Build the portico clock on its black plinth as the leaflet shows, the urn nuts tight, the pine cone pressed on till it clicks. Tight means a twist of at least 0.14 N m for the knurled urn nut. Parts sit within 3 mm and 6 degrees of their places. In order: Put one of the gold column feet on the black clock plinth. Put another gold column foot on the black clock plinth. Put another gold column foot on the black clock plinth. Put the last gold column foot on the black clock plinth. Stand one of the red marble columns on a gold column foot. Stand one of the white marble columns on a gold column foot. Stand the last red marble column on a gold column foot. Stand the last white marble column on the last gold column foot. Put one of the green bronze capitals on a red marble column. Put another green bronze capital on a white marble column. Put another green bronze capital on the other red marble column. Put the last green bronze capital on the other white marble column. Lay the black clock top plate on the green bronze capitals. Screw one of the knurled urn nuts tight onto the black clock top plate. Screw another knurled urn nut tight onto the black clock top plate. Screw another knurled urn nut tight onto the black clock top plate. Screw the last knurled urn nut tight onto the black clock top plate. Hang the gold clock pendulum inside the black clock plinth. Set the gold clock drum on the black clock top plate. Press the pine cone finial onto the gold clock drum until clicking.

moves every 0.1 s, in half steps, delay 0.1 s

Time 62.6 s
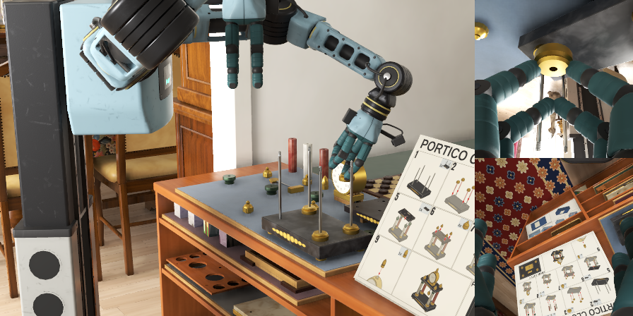C515 R501547555500600500502500600112t519434631i519566631m481566631r481434631e470520491 L552612658450587504492500400020t519517630i519481631m481495626r481506627e519534694

L478450504500544500500
L476452503499544502500
L473456504501544503500
L471458503501544503500
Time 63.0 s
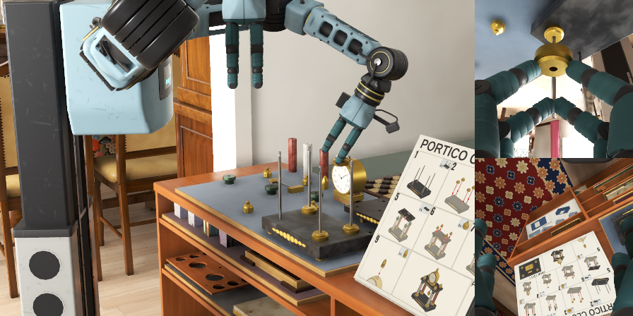C515 R500546555500600500502500600112t519434631i519566631m481566631r481434631e470520491 L548603658453587517464500407020t519517630i519481631m481495626r481506627e518527695

L470460502500544500500
L468460501500544500500
L465462502500544500500
L462464502502544501500
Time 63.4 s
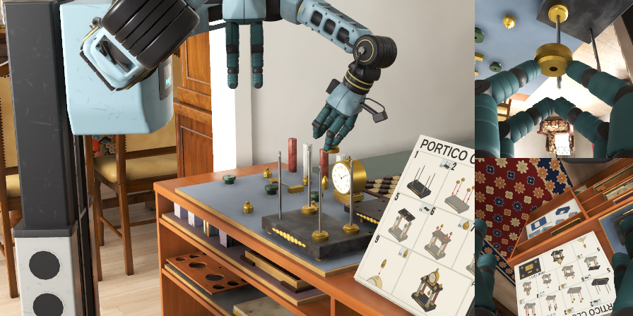C515 R501547555500600500502500600112t519434631i519566631m481566631r481434631e470520491 L543596659460587530440500420020t519517630i519481631m481495626r481506627e517521697

L461466501502544501500e487466507
L456468501501544503500
L454470500499544502500
L452474501499542502500
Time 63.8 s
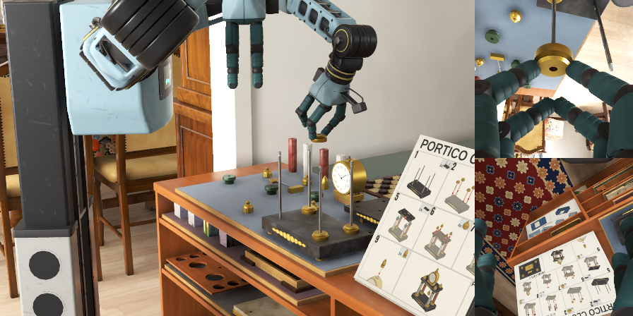C515 R501547555500600500502500600112t519434631i519566631m481566631r481434631e470520491 L536590659470586540420500439020t519517630i519481631m481495626r481506627e514516698

L450478500500542500500
L444482499500544500500i501525489r500490495
L440488497500544500500i501525489
L439502499501542503500i501525489
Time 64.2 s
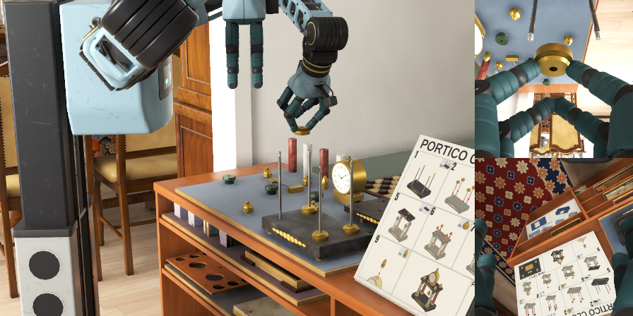C515 R501546555500600500502500600112t519434631i519566631m481566631r481434631e470520491 L528587659482587546407501463020t519517630i519481631m481495626r481506627e512512701

L444516499501538503500i501525489
L460530499501532503500i501525489
L478536499499524502500i501525489e507506490
L491528500i502525489
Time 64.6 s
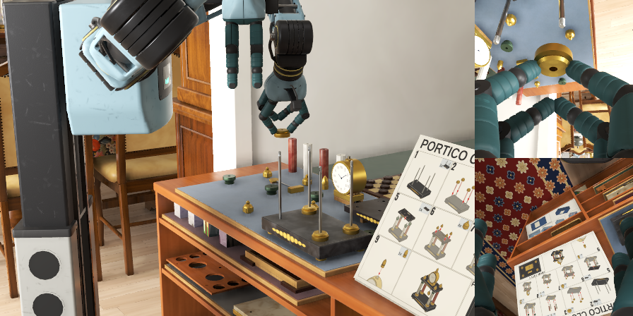C515 R500546555500600500502500600112t519434631i519566631m481566631r481434631e470520491 L519590659493586550401500485020t519517630i519481631m481495626r481506627e512513700

Li502525489
Li502525489
Li502525489
L496498503i502525489
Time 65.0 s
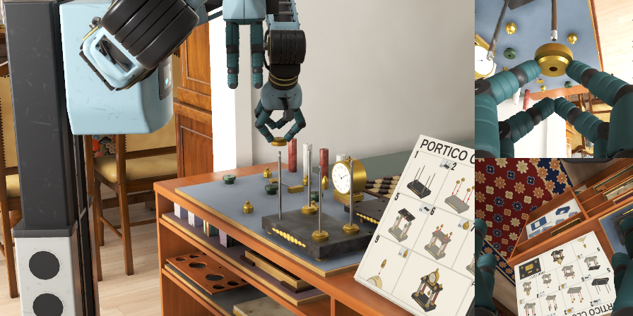C515 R501547555500600500502500600112t519434631i519566631m481566631r481434631e470520491 L519593659494586550401499489020t519517630i519481631m481495626r481506627e512513700

Li502525489
L499500497i502525489
L499504493i502525489
L499506490i502525489
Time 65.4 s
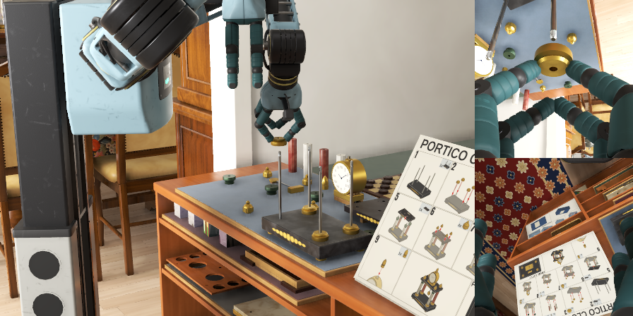C515 R500546555500600500502500600112t519434631i519566631m481566631r481434631e470520491 L519593658494587550401499489020t519517630i519481631m481495626r481506627e513513699

L499508490i502525489
L498508495i502525489
L499510497i502525489
L498510499i502525489
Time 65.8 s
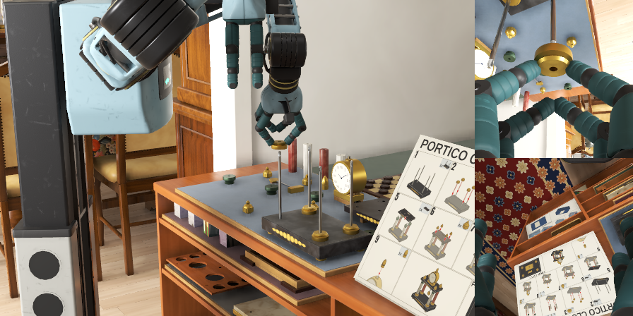C515 R501547555500600500502500600112t519434631i519566631m481566631r481434631e470520491 L519595657494586550401499489020t519517630i519481631m481495626r481506627e514514698

L497510501i502525489
L497510501i502525489
L497512501i502525489
Li502525489
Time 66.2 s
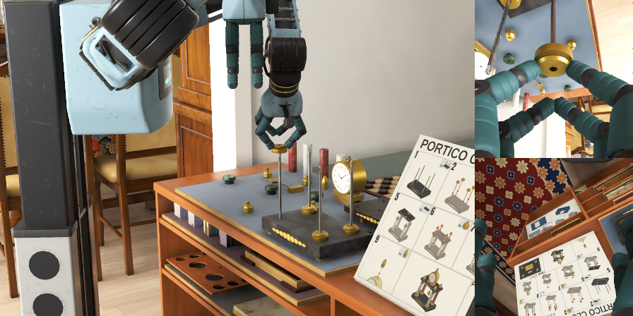C515 R500546555500600500502500600112t519434631i519566631m481566631r481434631e470520491 L519597657494586550401499489020t519517630i519481631m481495626r481506627e514515697

Li502525489
Li502525489
Li502525489
Li502525489
L499500502i502525489
L499510502i503525489
L497520501i503525489
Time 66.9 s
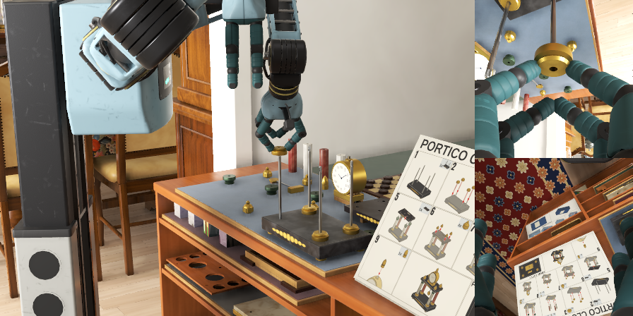C515 R500546555500600500502500600112t519434631i519566631m481566631r481434631e470520491 L519598657494587550401499489020t519517630i519481631m481495626r481506627e515516697

L497532501503502499500i503525489
L497538501507502499500i503525489
L498544499512500499500i503525489
L499550497513500500500i503525489
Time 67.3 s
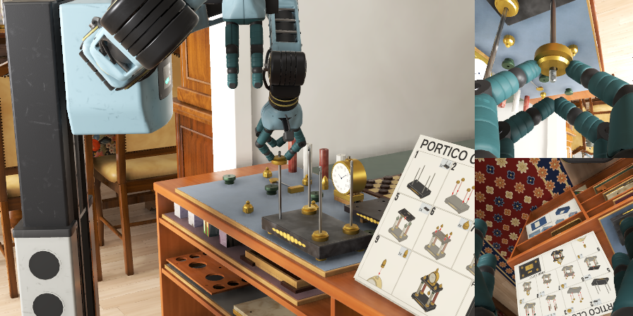C515 R500546555500600500502500600112t519434631i519566631m481566631r481434631e470520491 L519604657494584553401500489020t519517630i519481631m481495626r481506627e517519693

L499558497515500501500i503525489
L496564498515500501500i503525489
L498570499i503525489
L497572501504500500500t499486495i503525488
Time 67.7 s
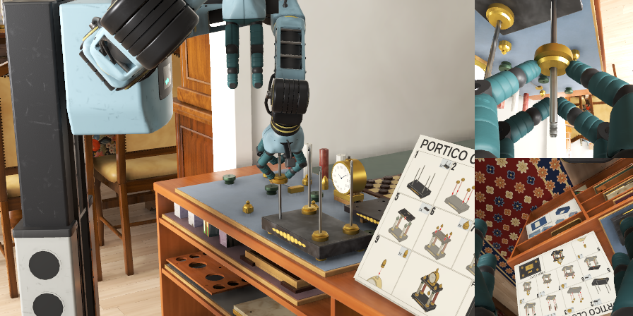C515 R501547554500600500502500600112t519434631i519566631m481566631r481434631e470520491 L519616656493579561401500489020t519517630i519481631m481495626r481506627e521527685

L497568501i503525488
L496562503i503525488
L496552503i503525489
L496546503i503525489
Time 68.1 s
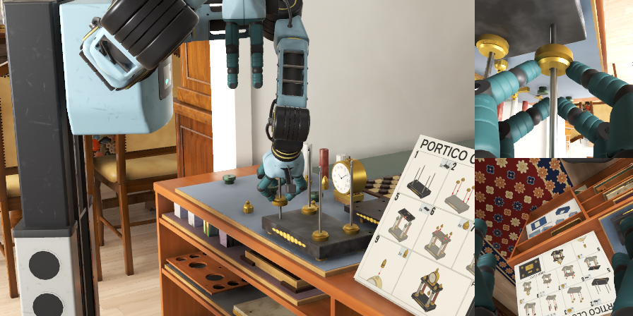C515 R501547554500600500502500600112t519434631i519566631m481566631r481434631e470520491 L519627656492578561401499489020t518518630i519481631m481495626r481506627e522535681

L497538501i503525489e500536496
L497530501i503525489e499536502
L499518502i503525489e499524506
Li503525489e499512502
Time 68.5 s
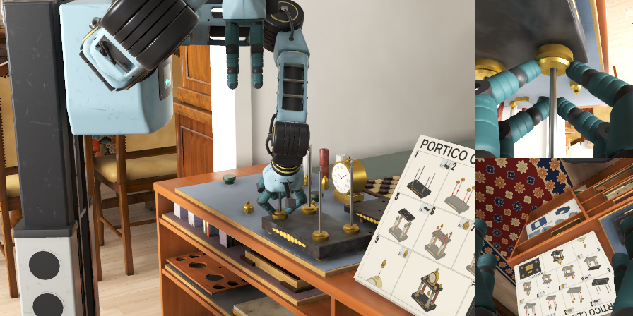C515 R501547554500600500502500600112t519434631i519566631m481566631r481434631e470520491 L519633656493579561401499489020t518518630i519481631m481495626r481506627e522540681

Li503525489
Lt500491497i503518493m500503499r500497499
Lt500495499i503512496m500497502r500503501
Lt500496499i502509497m500498501r500502501
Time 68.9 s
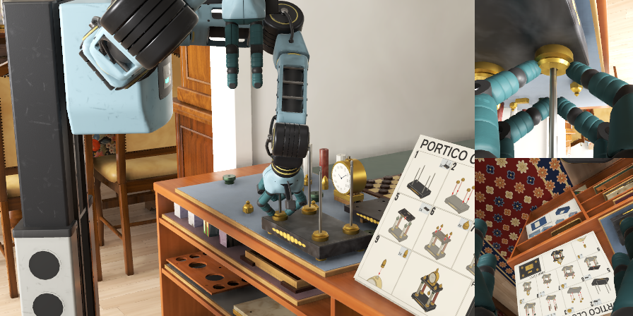C515 R500547555500600500502500600112t519434631i519566631m481566631r481434631e470520491 L519633656493579561401500489021t518518631i519481631m481494627r481507627e522541681

Lt500498499i501503499m500500499r500500499
L496500503t500500499i500499500r500499499
Lt500502499i500497500m500498499r500501499
Lt500504500i500495500m500496500r500504500
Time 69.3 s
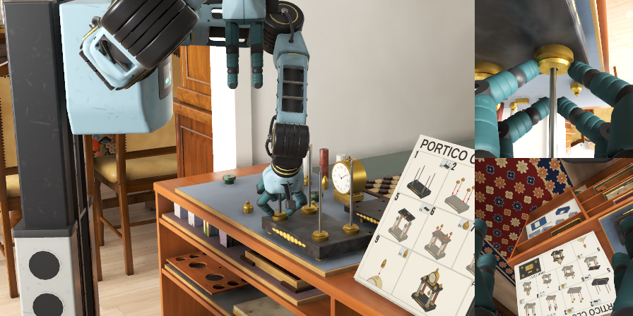C515 R500547555500600500502500600112t519434631i519566631m481566631r481434631e470520491 L519633656493579561401500489025t518520630i519479631m481493626r481508627e522541681

Lt500509501i500491500m500486503r500514503
Lt501506501i500491500m500484504r500515504
Li500497500m500486504r500514503
Lm500491502r500509502
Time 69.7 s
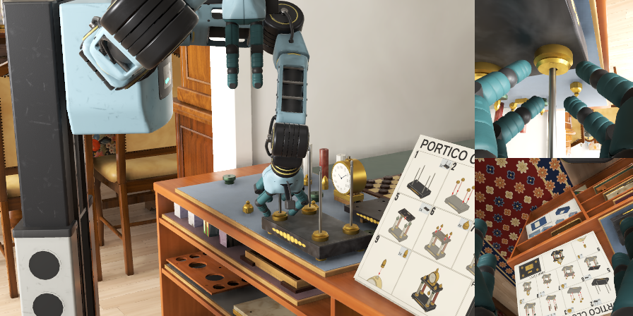C515 R501547555500600500502500600112t519434631i519566631m481566631r481434631e470520491 L519633656493579561401500489040t518527631i519471631m481479630r481521630e522541681

Lm500495501
L499496497m500497501
L501476485m500498501
L502452467r500501500
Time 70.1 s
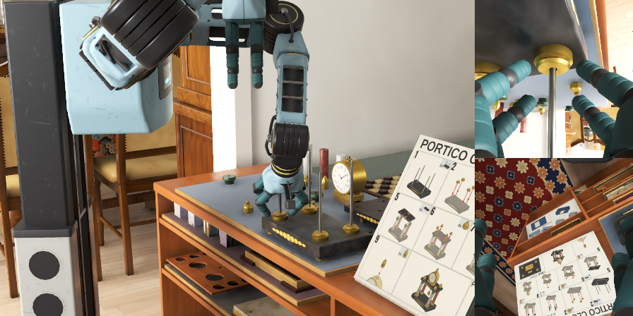C515 R501547555500600500502500600112t519434631i519566631m481566631r481434631e470520491 L519632655493579561401499489038t519527631i519472631m481474631r481526631e522540681

L503426452m500499500
L504406443
L504392450
L502386467
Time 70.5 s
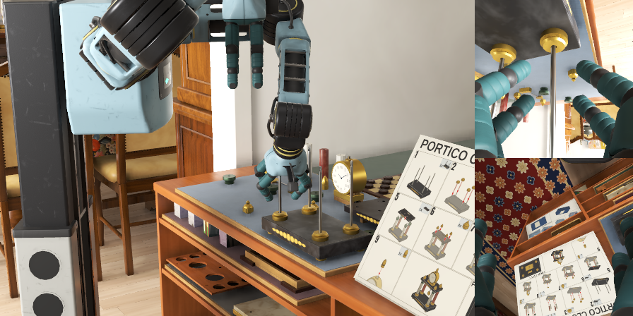C515 R500547554500600500502500600112t519434631i519566631m481566631r481434631e470520491 L520617646493579561401500489038t519527631i519473631m481473631r481527631e522533678

L502390496498492499500
L501398528496484500500
L503414561489474499500
L504430589488466498500
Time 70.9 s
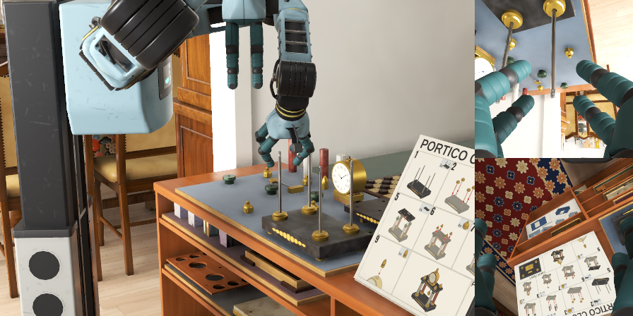C515 R500547554500600500502500600112t519434631i519566631m481566631r481434631e470520491 L521599648489581557402500482038t519527631i519473631m481473631r481527631e520523687

L508450607484460496500
L510466617482454495500
L510480621481452492500e416498634
L511490622482450491500
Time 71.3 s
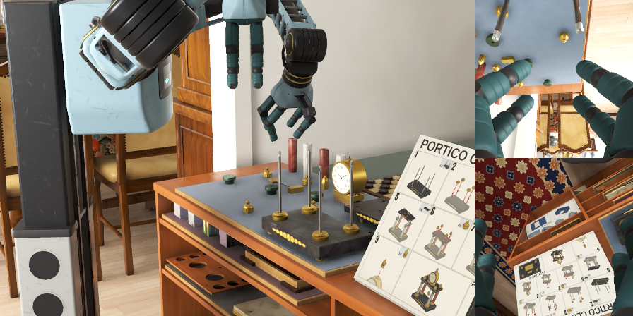C515 R501547555500600500502500600112t519434631i519566631m481566631r481434631e470520491 L523592667479588543410500457038t519527631i519473631m481473631r481527631e508520711

L512498620482448488500
L516504618483446486500
L517512616483444484500
L520518615484444483500
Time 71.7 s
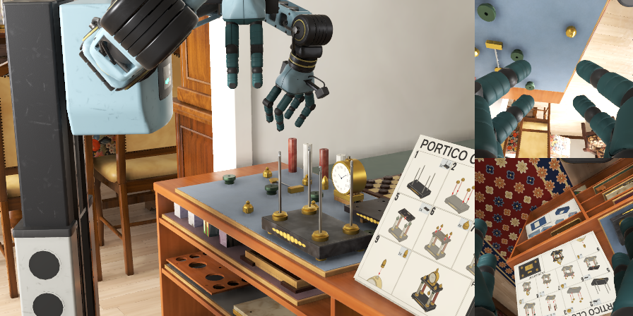C515 R500546555500600500502500600112t519434631i519566631m481566631r481434631e470520491 L526592687475594525428499430038t519527631i519473631m481473631r481527631e490525730

L521522613485444481500
L522524612488444480500
L525528609492444477500
L527532606492444477500
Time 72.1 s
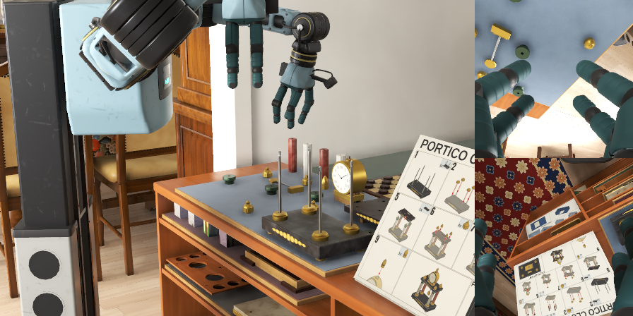C515 R500546555500600500502500600112t519434631i519566631m481566631r481434631e470520491 L530596707481598508456499410038t519527631i519473631m481473631r481527631e474533738

L531536603494446477500
L533538602495448475500
L536540601497450476500
L538542598499450477500
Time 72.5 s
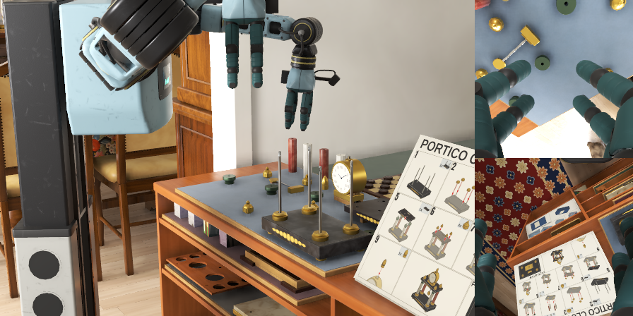C515 R500546555500600500502500600112t519434631i519566631m481566631r481434631e470520491 L537603724493600500487499401038t519527631i519473631m481473631r481527631e466537740

L541544593502454479500
L541546588504458480500
L539546575505466482500
L534546564504472484500
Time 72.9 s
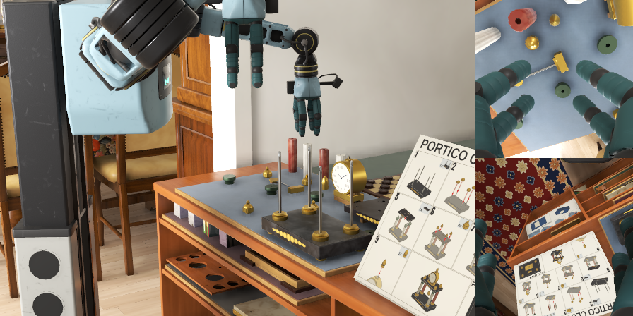C515 R501546555500600500502500600112t519434631i519566631m481566631r481434631e470520491 L545611740504600500513499401038t519527631i519473631m481473631r481527631e468538740

L526544548504478488500
L519540533503484490500
L509526516
L502512508
